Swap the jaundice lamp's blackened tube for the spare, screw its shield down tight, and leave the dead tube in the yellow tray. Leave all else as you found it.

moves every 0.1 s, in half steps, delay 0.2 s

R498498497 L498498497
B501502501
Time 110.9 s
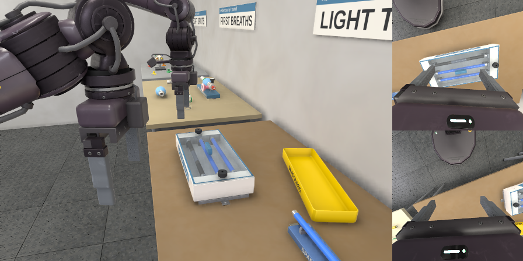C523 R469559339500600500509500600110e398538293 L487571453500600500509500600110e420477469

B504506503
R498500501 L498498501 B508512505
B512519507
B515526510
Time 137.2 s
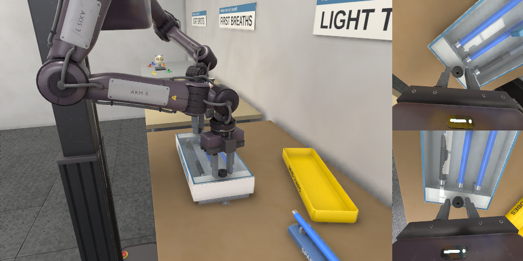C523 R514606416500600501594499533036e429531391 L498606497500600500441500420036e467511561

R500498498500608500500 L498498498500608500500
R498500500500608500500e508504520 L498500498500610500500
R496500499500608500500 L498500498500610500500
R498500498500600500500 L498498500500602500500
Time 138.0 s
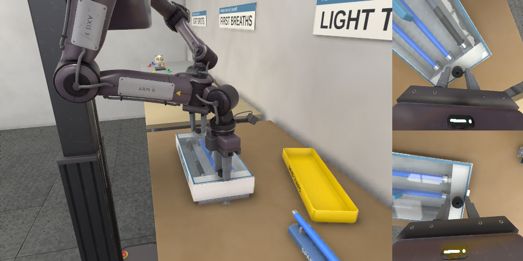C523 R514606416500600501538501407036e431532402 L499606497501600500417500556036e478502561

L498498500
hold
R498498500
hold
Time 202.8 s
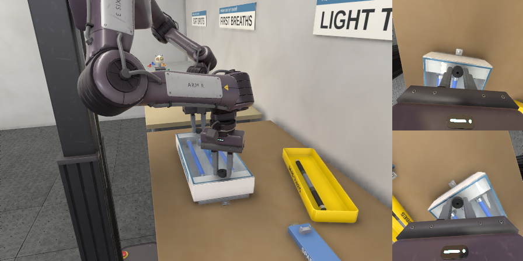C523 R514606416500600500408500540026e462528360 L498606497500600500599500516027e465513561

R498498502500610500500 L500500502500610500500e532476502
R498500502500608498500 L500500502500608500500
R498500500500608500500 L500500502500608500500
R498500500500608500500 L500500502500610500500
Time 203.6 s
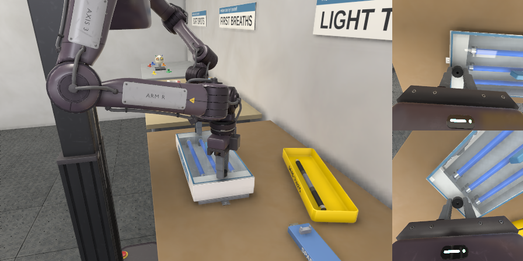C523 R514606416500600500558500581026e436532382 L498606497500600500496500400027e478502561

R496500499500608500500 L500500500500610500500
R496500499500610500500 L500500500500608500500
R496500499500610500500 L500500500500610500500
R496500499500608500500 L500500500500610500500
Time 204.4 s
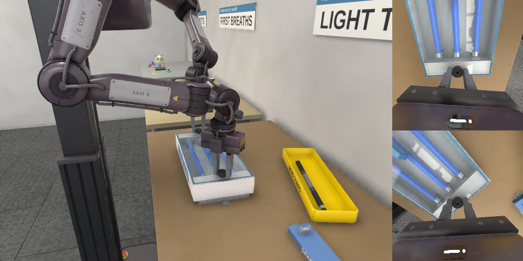C523 R514606416500600500581500442026e430531389 L498606497500600500400500504027e490492557

R494500499500548500500 L498500500500550500500
R494500499500514500500
hold
hold
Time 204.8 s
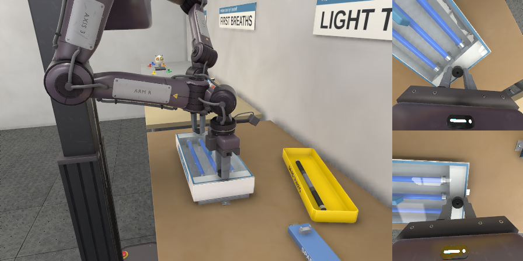C523 R515606416500600500531500405026e430532394 L498606497500600500422500562027e496486554

R494500499500498500510 L498500500500498500510
L498500500500498500509
hold
hold
R498498500
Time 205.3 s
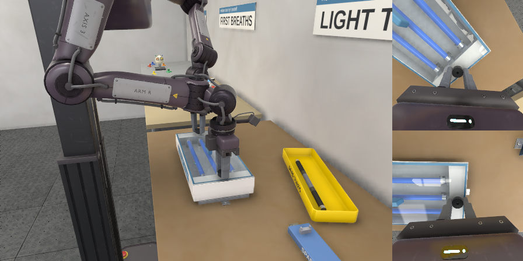C523 R515606416500600500530500405026e430532395 L498606497500600500422500563027e496486554

hold
R500500500500482500500 L498498498500484500500
R500500500500440500500 L498498498500440500500
R498500498500404500500 L498500498500404500500
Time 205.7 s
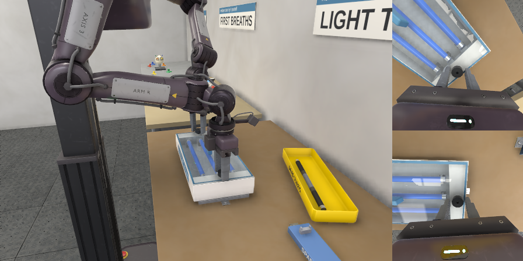C523 R514606416500600500530500405036e430532394 L498606497500600500422500562036e496486554

R498498500500392500500 L498500500500392500500
R498498500500392500500 L498498500500392500500
R498498500500392500500 L498498500500392500500
R500500500500390500500 L498500500500390500500
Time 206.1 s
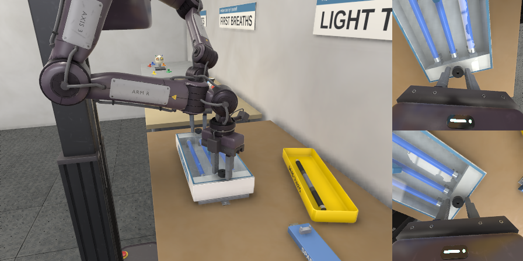C523 R514606416500600500586500449036e430531390 L498606497500600500400500495036e489493558

R500500500502392500500 L498500500500390500500
R498498498502392500500 L500500500500390500500
R498498500500392500500 L500500500500392498500
R500500500500392500500 L498500500502392498500
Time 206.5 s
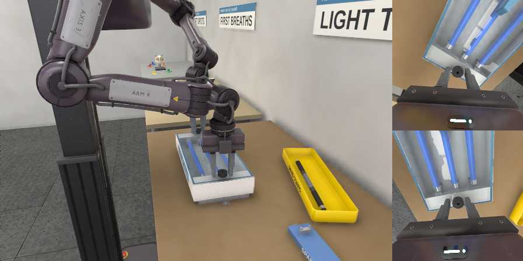C523 R514606416500600500598500520036e431531387 L498606497500600500429500429036e483498560

R498500500500392500500e525508485 L498498498500390500500
R498500500500392500500 L498498500500390500500e477518502
R498500500500392500500 L498498500500392500500
R498500500502392502500 L498500498500392500500
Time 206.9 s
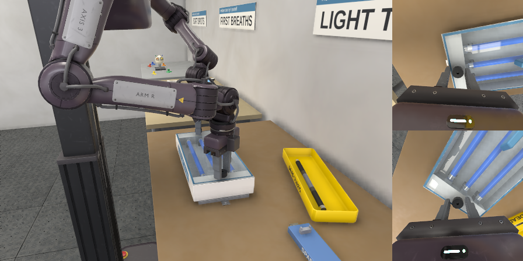C523 R514606416500600500551500586036e434532383 L499606497500600500505500400036e476504561

R498498500502392502500 L496500497500390500500
R498498502500392500500e550504463 L498500500500390500500
R498500502500392500500 L498500500500392498500
R498500498500392500500 L498498500500392500500
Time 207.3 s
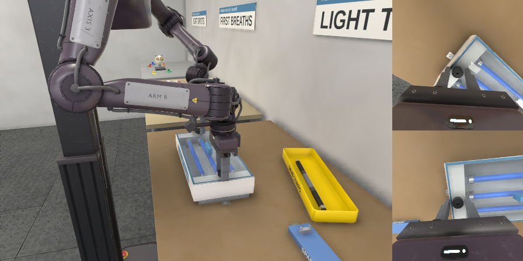C523 R514606416500600500470500595036e441533378 L498606497500600500578500437036e470508561

R498500500500392500500 L498498500500390500500e479518494
R498500500500392500500 L498500500502390500500
R498500500500392500500 L498500498500392500500
R498500500500392500500 L498500500500392500500
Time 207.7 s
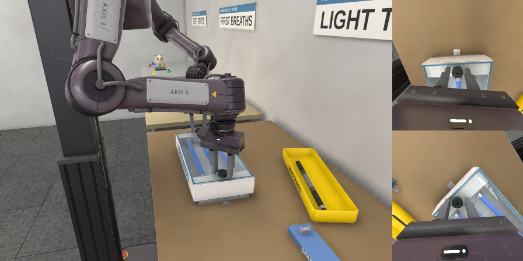C523 R514606416500600500409500541036e455531366 L498606497500600500599500515036e464513561

R498498502500392500500 L498500502500390500500
R498498502500392500500e547478477 L498498500500390498500
R498498502500392500500 L498498500500390500500
R498498500500392500500 L498498500500392500500e478518486
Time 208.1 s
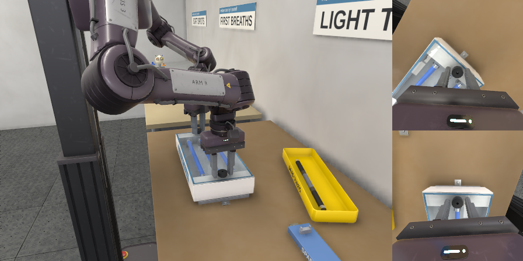C523 R514606416500600500408500460036e468525356 L498606497500600500555500583036e458517558

R500500500500392500500 L498500500500392500500
R500500500500408500500 L498500500500408500500
R498498500500452500500 L498500500500450500500
hold
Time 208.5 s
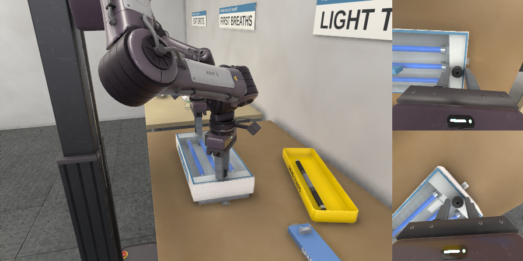C523 R514606416500600500468500405036e477520352 L498606497500600500475500597036e452522555

hold
R498500502500500500464 L498498502500502498465
hold
L498500500500500500500
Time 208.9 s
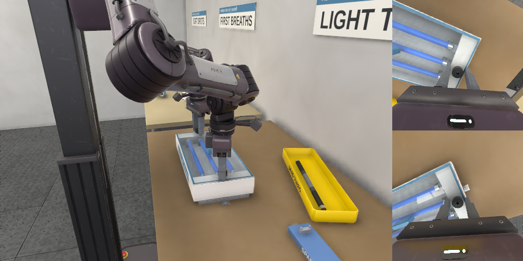C523 R514606416500600500489500401036e479518351 L498606497500600500454500589036e450523554

hold
hold
R500498502
hold
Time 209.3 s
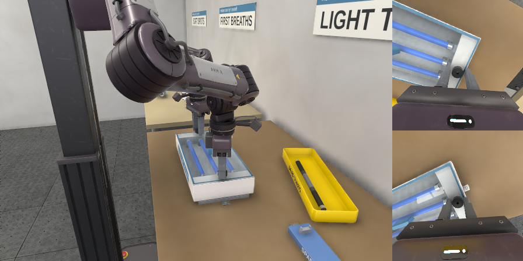C523 R514606416500600499489499401027e479518351 L498606497500600500455500589029e450523554

hold
R500498502502518500500 L498498500500518500500
R500498502502560500500e476514507 L498498500500560500500
R500498502502594498500 L498498500500594500500
R500498502502608498500 L498498500500606500500
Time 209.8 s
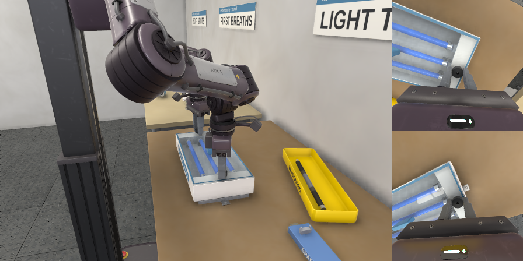C523 R514606416500600499483499401027e479519351 L498606497500600500459500591027e451523554

R500498502502610498500 L498498500500610500500
R498498500500610498500 L498498500500610500500e536476513
R498498500500610498500e449526531 L498498500500610500500
R498498500500610498500 L498498500500608500500
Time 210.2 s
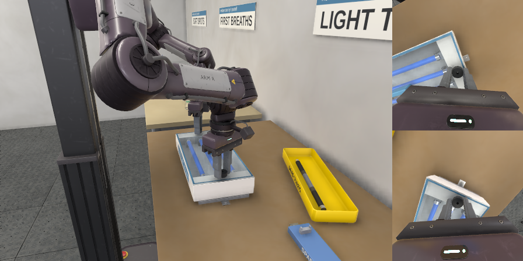C523 R514607416500600500420499441027e471524355 L498606497500600500535500594027e456519558

R498498500500610498500 L498498500500608500500
R498498500500610498500 L498498500500610500500
R498498500500610498500 L498498500500610500500
R496498499500608498500 L498498500500608500500
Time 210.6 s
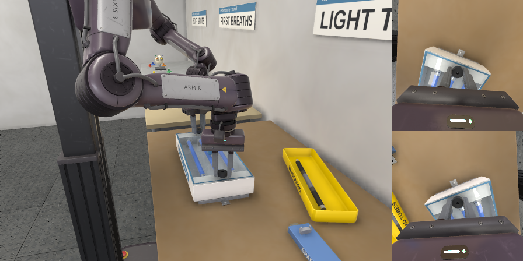C523 R514607416500600500402500520027e459529363 L498606497500600500593500537027e463514560

R496498499500608500500 L498498500500610500500
R496498499500608500500 L498498500500610500500e534476503
R496498499500608500500 L498498500500608500500
R496498499500608500500 L498498500500608500500
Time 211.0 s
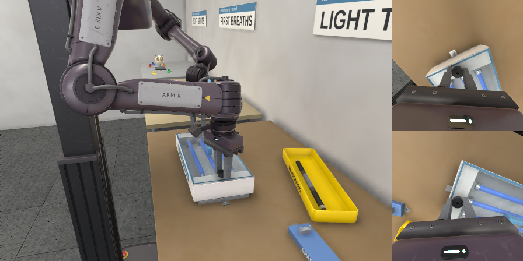C523 R514607416500600500450500587027e446533374 L498607497500600500590500456027e469510561

R494498499500610500500 L498498500500610500500
R494498499500610500500 L498498500500610500500
R494498499500608500500 L498498500500610500500
R496498499500608500500 L498498500500610500500e534472494
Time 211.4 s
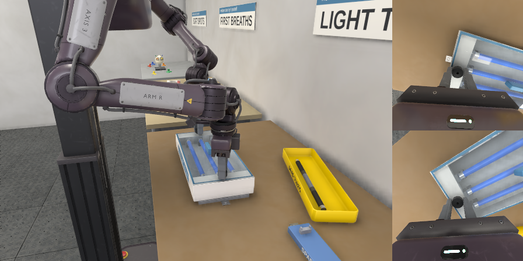C523 R515607416500600500531500595027e437533382 L498607497500600500527500404027e475505561

R496498501500608500500 L498498502500608500500
R496498501500608500500 L498498502500608500500
R496498501500608500500 L498498502500610500500
R496498501502608500500 L498498500500610500500
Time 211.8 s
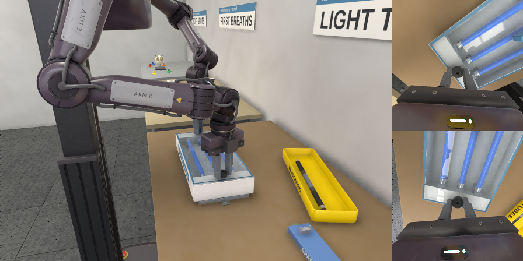C523 R514607416500600500591500541027e432531386 L498607497500600500447500415027e482499560

R496500501502608500500 L498498500500608500500
R496498499500608500500 L498498502500608500500
R496498499500610500500 L498498502500610500500
R496500499500610500500e504504519 L498498502500610500500e537466477
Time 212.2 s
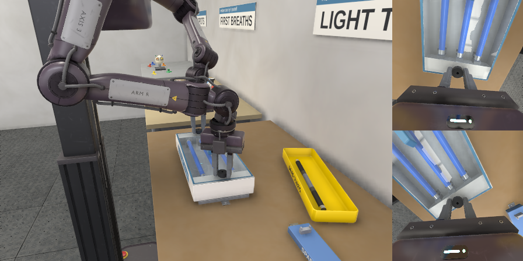C523 R514607416500600500592500460027e430531390 L498607497500600500401500483027e488494558

R498500500500594500500 L500498502500594500500
R500500502500550500500 L498498498500552500500
R500500500500516500500
hold
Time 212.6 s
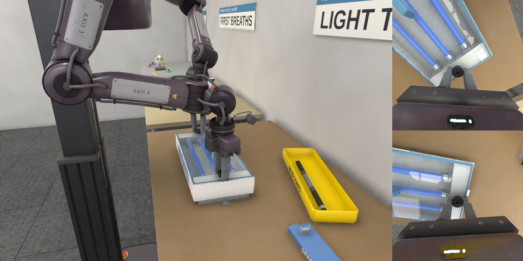C523 R514607416500600500537500407026e430532394 L499607497500600500418500557027e495487554

hold
R500500500500502498534 L496498499500502500534
hold
hold
hold
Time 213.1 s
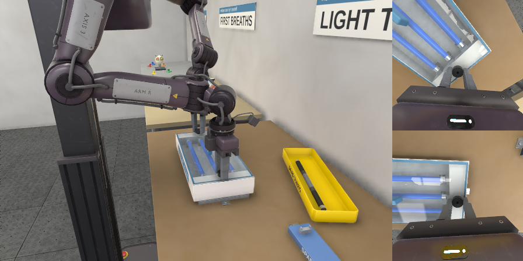C523 R514607416500600500532500405026e430532395 L499607497500600500421500562026e496487553

R500498500500502500500
hold
R498500500
hold
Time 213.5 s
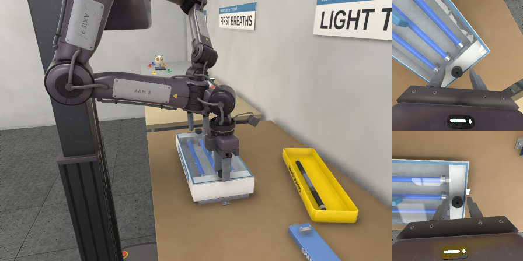C523 R514606416500600500531500405059e431532394 L498607497500600500422500562060e496487554

R496496499 L498496498
R498490500 L498490498
R498480498 L500480500
R499464494500496500500 L499464504500498498500
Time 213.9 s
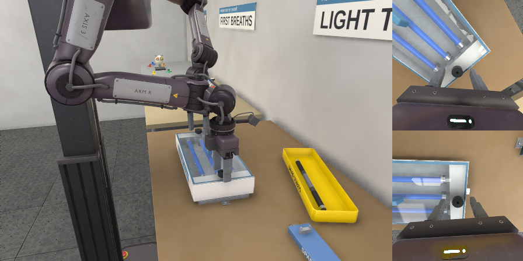C523 R514606416500600500531500405060e430532394 L498606497500600500422500562060e496487554

R500448488500492500500 L496448509500492500500
R502436478500484500500 L494436521500484500500
R504432470500478500500 L490432529500478500500
R505436464500476500500 L491438535500474500500
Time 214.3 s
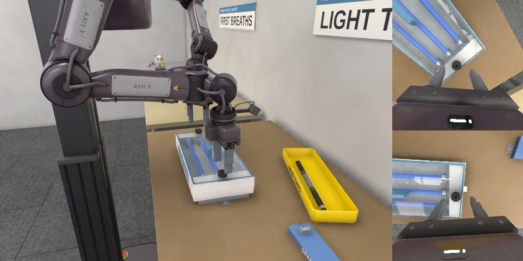C523 R515595414500600500537500407060e431531387 L498595500500600500418500557060e493480559

R504448468500476500500 L491448533502476500500
R502466478500482500500 L494464521502484500500
R501480486500490500500 L496480511500492500500
L499492504500496500500
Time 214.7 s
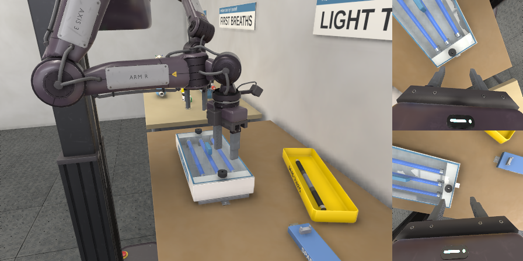C523 R516584408500600500551500414060e430530384 L497584506501600500410500544060e488473566

L498498500
hold
hold
hold
hold
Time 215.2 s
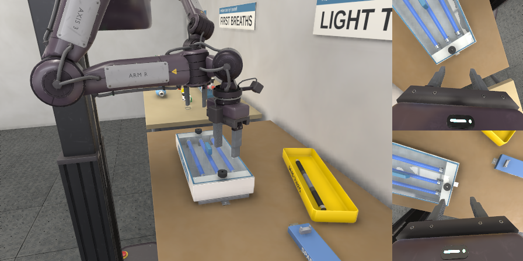C523 R516583407500600500553500416060e430530384 L497583507500600500409500541060e486472568

R498500498
hold
R498500498
hold
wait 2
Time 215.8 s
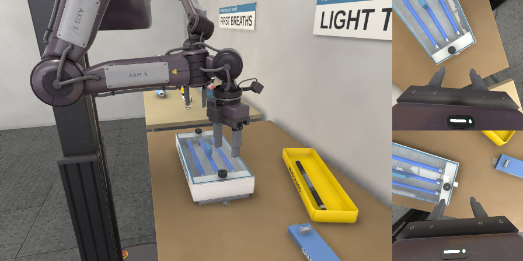C523 R516583406500600500553500415060e430530384 L496583507500600500409500541060e486472568

hold
hold
hold
hold
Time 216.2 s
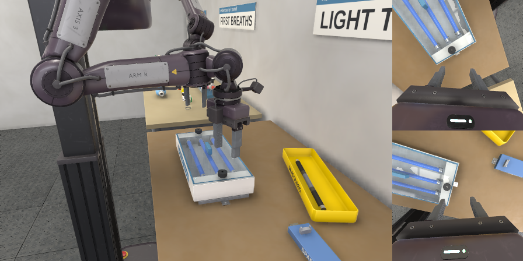C523 R516583406500600500553500415060e430530384 L496583507500600500409500541060e486472568

hold
hold
hold
hold
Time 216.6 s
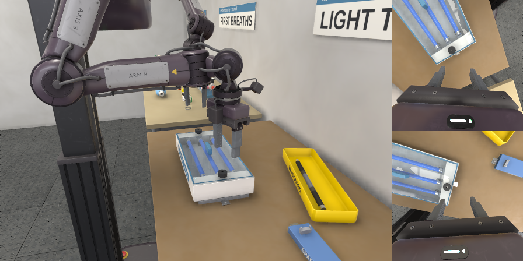C523 R516583406500600500553500415060e430530384 L496583507500600500409500541060e486472568

done
